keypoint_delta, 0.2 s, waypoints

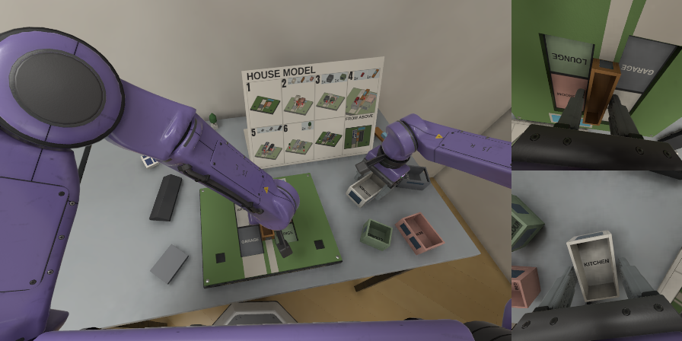R 336 589 362, 0 100 -1, -55 0 84, 70. L 23 591 265, -6 95 32, -99 0 -17, 41. Base. Head -1 55. Camera 1434, 0 82 57, 100 0 0

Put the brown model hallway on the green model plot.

R499500500488499519513499481 L500500500496500499506500501 B500500500
